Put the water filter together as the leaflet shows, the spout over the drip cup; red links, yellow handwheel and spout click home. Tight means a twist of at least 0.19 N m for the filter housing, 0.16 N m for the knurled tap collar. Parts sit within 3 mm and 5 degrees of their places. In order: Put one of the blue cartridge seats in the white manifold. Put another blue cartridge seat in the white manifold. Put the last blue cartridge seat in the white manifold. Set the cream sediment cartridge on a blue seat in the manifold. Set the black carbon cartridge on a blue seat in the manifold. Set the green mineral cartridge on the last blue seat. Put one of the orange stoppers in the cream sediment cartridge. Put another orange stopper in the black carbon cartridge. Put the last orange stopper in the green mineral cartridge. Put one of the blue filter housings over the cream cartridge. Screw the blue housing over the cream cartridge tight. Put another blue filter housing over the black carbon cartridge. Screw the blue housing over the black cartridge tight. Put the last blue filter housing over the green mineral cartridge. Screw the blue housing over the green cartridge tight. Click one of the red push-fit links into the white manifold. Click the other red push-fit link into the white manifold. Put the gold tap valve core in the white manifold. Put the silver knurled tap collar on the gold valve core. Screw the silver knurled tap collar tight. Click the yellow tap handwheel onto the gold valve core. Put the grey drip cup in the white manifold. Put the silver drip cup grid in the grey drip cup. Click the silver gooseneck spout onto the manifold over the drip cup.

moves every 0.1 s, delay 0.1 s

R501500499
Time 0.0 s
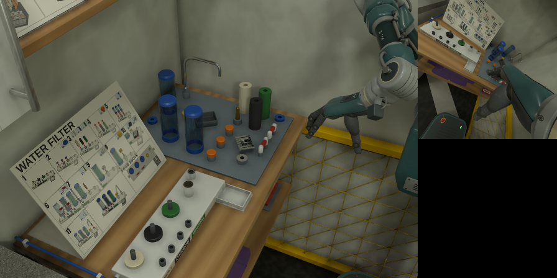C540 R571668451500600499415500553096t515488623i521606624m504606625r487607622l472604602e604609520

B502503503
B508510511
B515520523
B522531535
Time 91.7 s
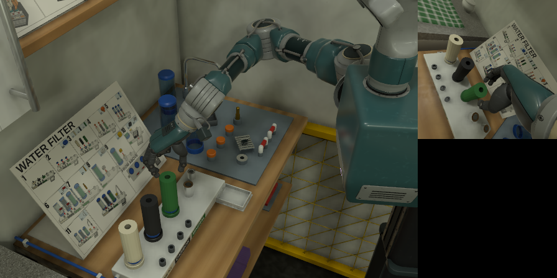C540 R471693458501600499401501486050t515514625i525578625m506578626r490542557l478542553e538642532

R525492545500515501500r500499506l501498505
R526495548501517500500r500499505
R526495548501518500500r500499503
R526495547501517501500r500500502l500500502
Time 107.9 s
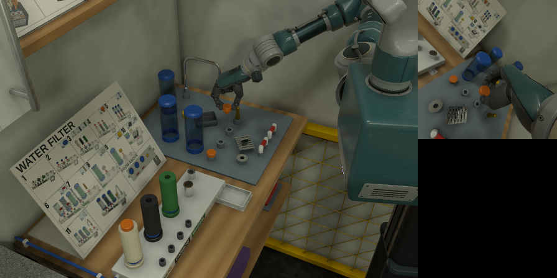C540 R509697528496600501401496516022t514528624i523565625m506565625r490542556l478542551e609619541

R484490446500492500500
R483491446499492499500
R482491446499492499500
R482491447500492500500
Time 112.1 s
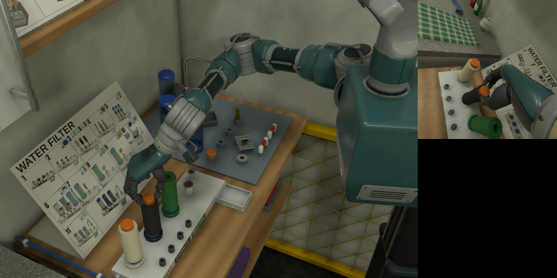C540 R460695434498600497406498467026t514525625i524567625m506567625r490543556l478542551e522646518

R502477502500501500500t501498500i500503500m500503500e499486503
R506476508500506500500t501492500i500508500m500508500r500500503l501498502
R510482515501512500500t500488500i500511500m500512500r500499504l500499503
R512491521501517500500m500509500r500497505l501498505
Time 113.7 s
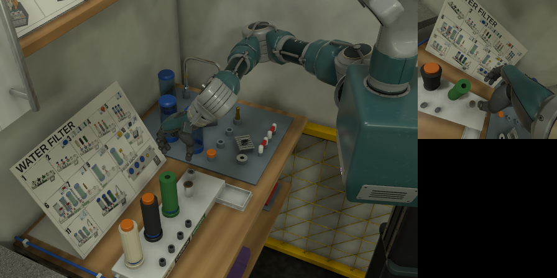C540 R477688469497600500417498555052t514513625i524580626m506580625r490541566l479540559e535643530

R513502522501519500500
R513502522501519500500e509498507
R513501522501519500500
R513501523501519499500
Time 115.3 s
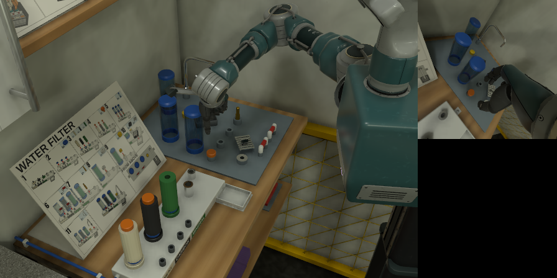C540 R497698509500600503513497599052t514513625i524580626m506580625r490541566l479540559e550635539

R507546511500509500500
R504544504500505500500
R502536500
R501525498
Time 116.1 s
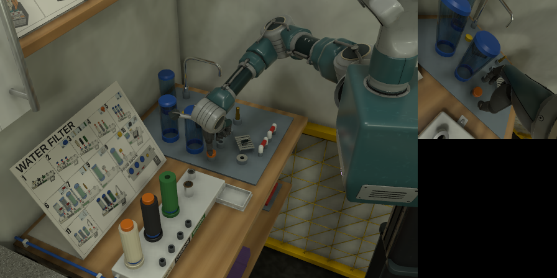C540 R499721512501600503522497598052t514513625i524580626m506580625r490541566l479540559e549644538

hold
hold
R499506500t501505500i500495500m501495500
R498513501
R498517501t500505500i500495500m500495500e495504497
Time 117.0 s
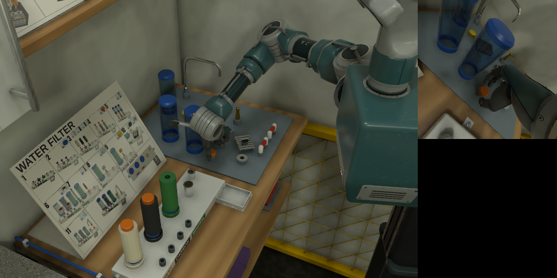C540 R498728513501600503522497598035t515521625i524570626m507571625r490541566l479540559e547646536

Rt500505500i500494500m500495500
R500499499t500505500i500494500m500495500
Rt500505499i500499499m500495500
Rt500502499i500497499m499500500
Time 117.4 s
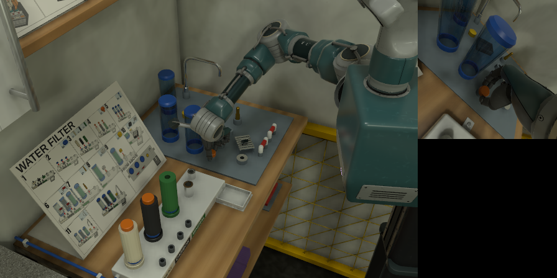C540 R498729513501600503522497598025t515525625i524565626m506565625r490541566l479540559e547646536

Rt501508498i499494499m500498499r500500499
Rt501514497i499491498m500495498r500500497l500500497
Rm500494498
Ri499491498r500500497
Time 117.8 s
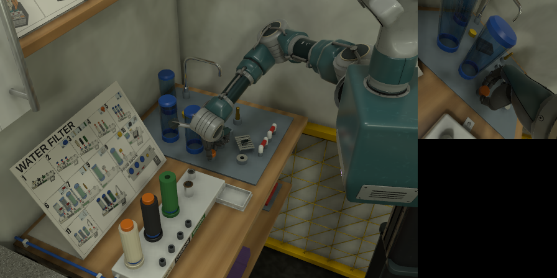C540 R498729513501600503521497598023t515527624i524565626m506565625r490541564l479540558e547646536

Rt502513497m500494498r500500497l501501498
Rl501501498
Ri498491497r500500497l500501498
R501498499
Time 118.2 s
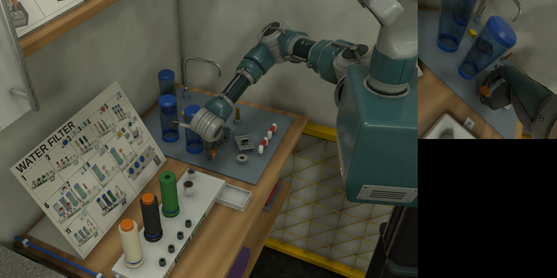C540 R498729513501600503521497598023t515527624i524565626m507565625r490541561l479541555e547646536

R501489499r500501497l500500498
R500479497500499500500
R496473489500494500500r500501498l500501498
R492472480500489500500t502515496r500501498l500501498
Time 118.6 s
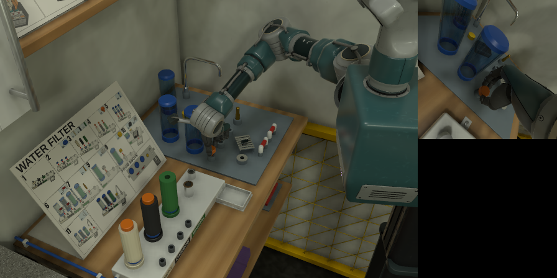C540 R498723513501600503520497598023t515527625i524564626m507564625r490541558l479541553e548645537

R488475472501485500500
R486477469501483500500r499501499e484493494
R486478469500482500500e484492493
R486477469500482500500e484491493
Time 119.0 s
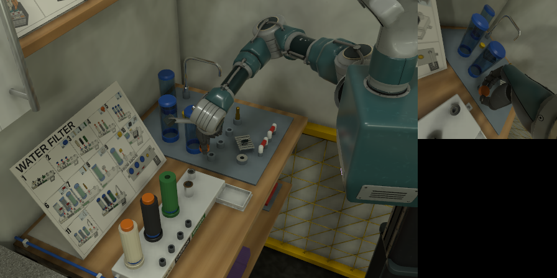C540 R492713501500600504498496600023t515527624i524564626m507564625r490542556l478542551e543642535

R487478469500482500500
R486478469500482500500
R486478469500482500500
R486478469500482500500
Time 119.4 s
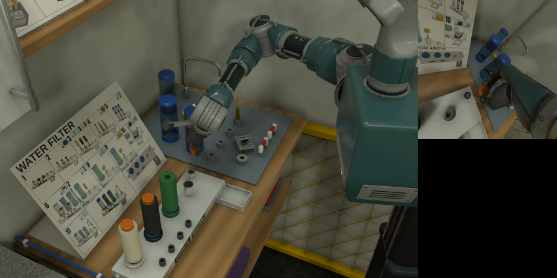C540 R486704489499600504472496596023t515527624i524564626m507564625r490542556l478542551e536639531

R486478468500482500500
R486478469500482500500e485488491
R486478469500482501500e485486490
R486478469500482501500
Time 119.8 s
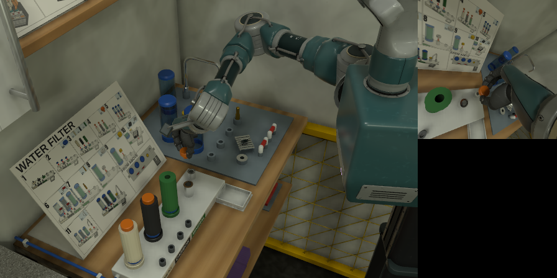C540 R479694474498600503445496583023t515527624i524564626m507564625r490542556l478542551e527634526

R486478468499482500500
R486478469499482500500
R486478469500482500500
R487482470500483500500
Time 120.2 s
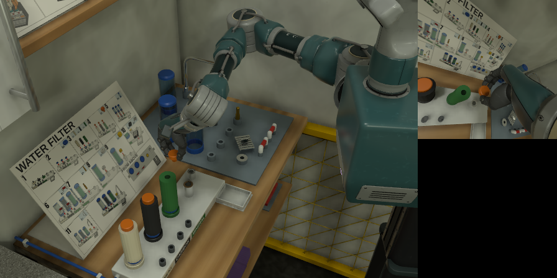C540 R473686463498600502427497569023t515527624i524564626m507564625r490542556l478542551e523631522

R490497477500487500500
R495513486500492501500e496503496
R499518493t503515496i498490497m499493497
R500513497
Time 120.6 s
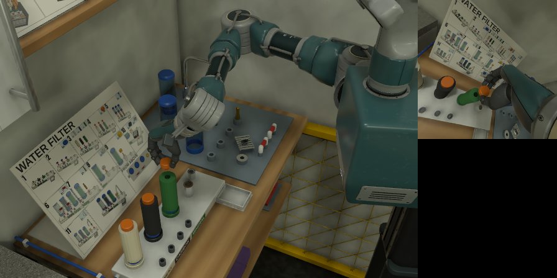C540 R469687455497600502417496555023t515527625i524564626m506564625r490542556l478542551e518630518

hold
R501502499
hold
hold
hold
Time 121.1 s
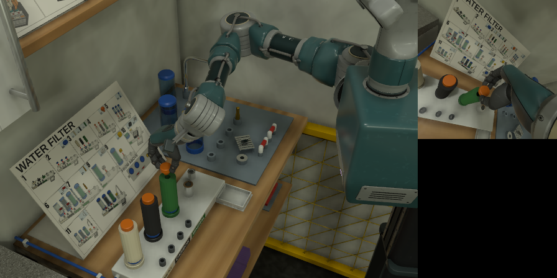C540 R469689455497600502417496556022t516527625i524564626m506564625r490542556l478542551e518631518

R501503499498500500500
R502506499496500501500
R502507499496500501500
R501507498t501516496m500495498
R501507498
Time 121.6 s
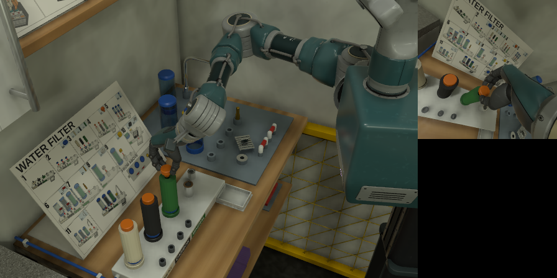C540 R470691455496600497417498556022t516527625i524564626m506564625r490542556l478542551e520633519

R501508498
R501508499
R501506499
R501503499
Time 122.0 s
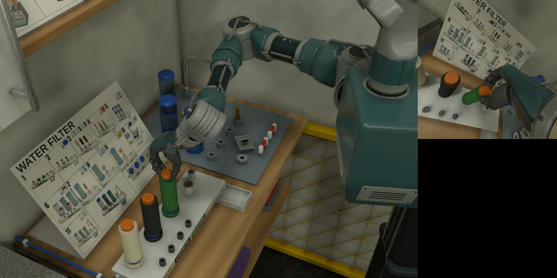C540 R470695454496600498417498556022t515527625i524564626m506564625r490542556l478542551e520635519

hold
hold
hold
R501499499500499500500t500508498i499495499m500497499
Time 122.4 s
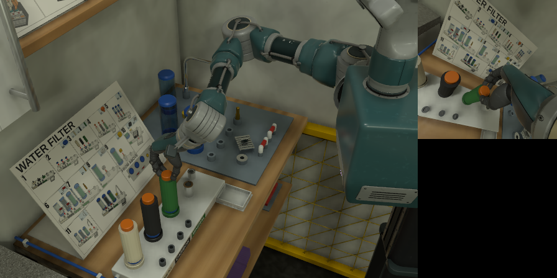C540 R470695454496600497417498556022t515527625i524564626m506564625r490542556l478542551e520635519

R501499499500498500500t501500500i500499500m500499500
Rt500499500i500501500m500501500
R501497499t500499500i500502500m500502500
R501488501t500499500i500502500m500503500
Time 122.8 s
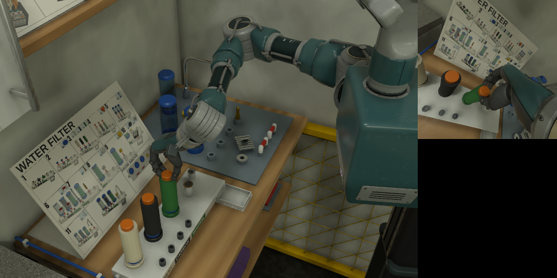C540 R470695454496600497416498554026t515525625i524566626m506565625r490542556l478542551e520635519

R500479506501501500500t500498500i500503500m500503500
R499481524t500493500i500509500m500508500r500500503l501498502e518485519
R498489541500499499500t500488499i500513499m500513500r500499504l501497503
R498494553500498499500t500485499i500516499m500517500r501497504l500498505
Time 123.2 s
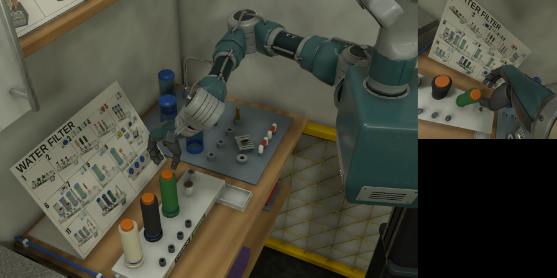C540 R469689461496600498416498555037t515520625i524573626m506572625r490542558l479540552e523631523

R498495556500498500500t500483499i500517499m500518500r500499505
R497495555501498500500t500486500i500515500m500515500r500499505l500500503
R497495553501498500500i500509500r500500504e541493522
R497495553501498499500l501500502
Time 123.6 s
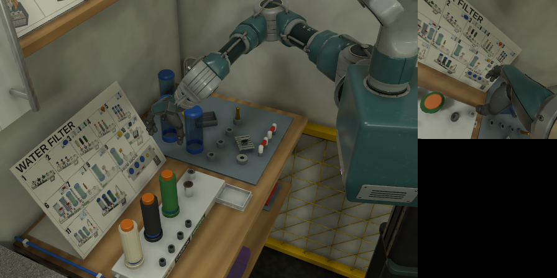C540 R467687485498600498415499552077t515501624i524593625m506593625r490540564l478539557e541629536

R497495555500498499500r500500501
R497496555500497500500r500500501l501500502
R498496555
R497495555501498500500l500500501
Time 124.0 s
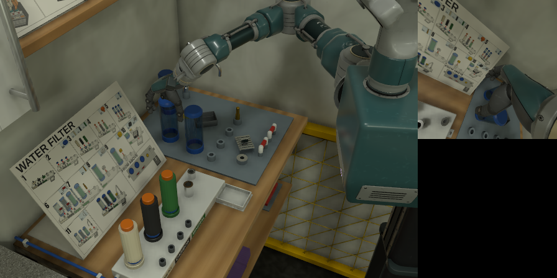C540 R466685512499600499413500549081t515499624i524595625m506595625r490540566l479539559e560628543

R497495555501498499500e521497506
R497495553501498500500e517497503
R498496550501498500500e513498503
R499503539e507501501
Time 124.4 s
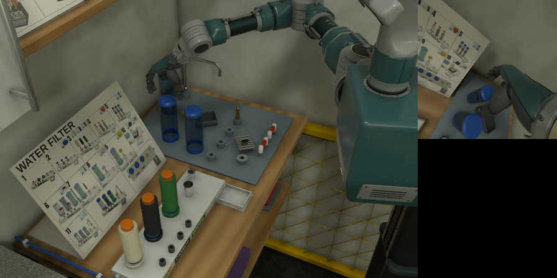C540 R464684535500600499411501546081t515499624i524595625m506595625r490540566l479539560e567627544

R499510526501499500500e503502501
R500514511
R500511502
R501506498
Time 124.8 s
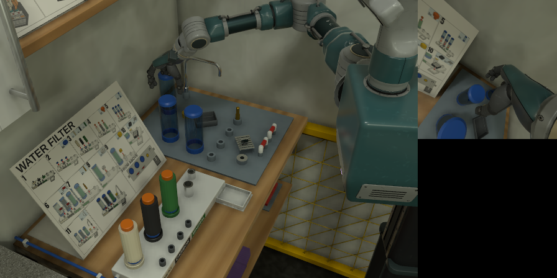C540 R463688542501600500411501545081t515499624i524595625m506595625r490540566l479539560e567628545

hold
hold
hold
hold
R501508498t500506500i500494500m500495500
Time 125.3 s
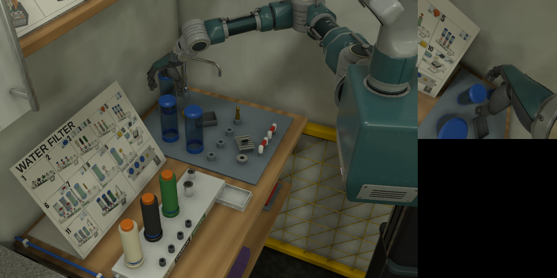C540 R464689542500600500411500545081t515499624i524595625m506595625r490540566l479539560e567628545

R501516498
R501520498t500506500i500495500m500495500
R501518498t500506500i500495500m500495500
R502514498t500506500i500494500m500495500
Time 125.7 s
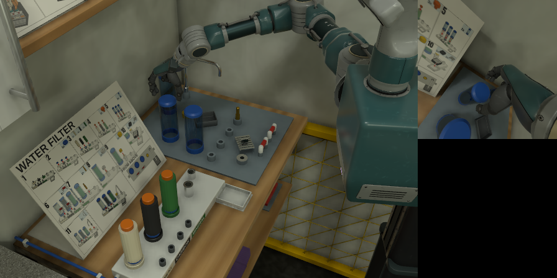C540 R463696542500600500411500545069t515505624i524589625m506589625r490540566l479539560e566630544

R501509499500500501500t500505500i500495500m500495500
R501504499t500505500i500495500m500495500
Rt500504500i500495500m500495500
R501499498t500504500i500495500m501495500
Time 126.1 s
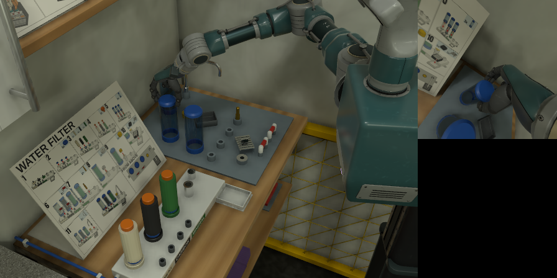C540 R464699542500600500411500545056t515512624i524582625m506583625r490540566l479539560e566630544

Rt500499500i500501500m501495500
Rt500508500i500497500m500497500
Rt501525496i499489499m499490498r500500498l500501498
Rt503540489i498481497m499483495r500500497l501500497
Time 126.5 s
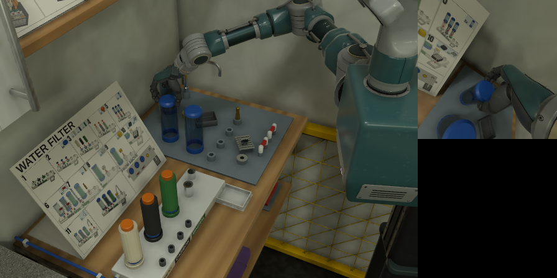C540 R464699542500600500411500545053t515513624i524580625m506580626r490540566l479539560e566630544

Rt504542487i498479496m500480494r500500497l501500497
Rt504542486i498476495m500477493r500500497l501501497
Rr500500497l501500498
Rr500500497l500500498
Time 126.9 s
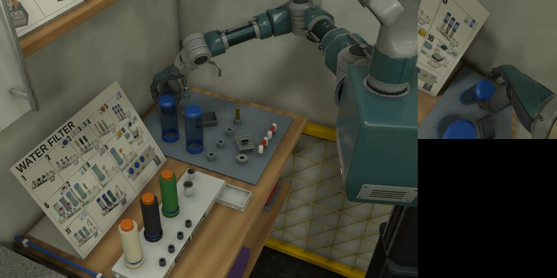C540 R464699542500600500411500545050t515515624i524580625m506580625r490540563l479540556e566630544

Rr500500497l500500498
R501498499
R501494499t504542486r500501497l500501498e499493500
R501486499e499485500
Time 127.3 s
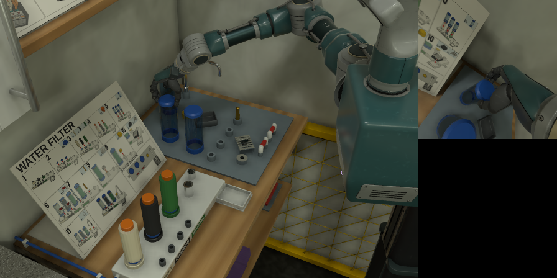C540 R464699542500600500411500545050t515515624i524580625m506580625r490540559l479540553e566630544

R501478498e499480500
R501474498r499501499l500501499e500480500
R501475498e500480500
R501480499e499481500
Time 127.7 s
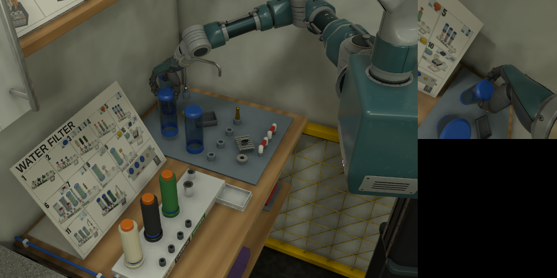C540 R464691542500600500411500545050t515515624i524580625m506580625r490541557l479541552e566623544

R501489499r500502499e498486499
hold
hold
hold
